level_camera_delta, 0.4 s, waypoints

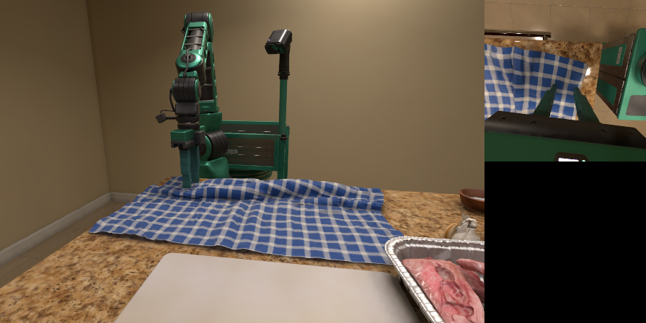R -158 283 853, 0 100 1, 31 -1 95, 44. Camera 1207, 0 25 97, 100 0 0

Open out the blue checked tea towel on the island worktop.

R498502500499499500490
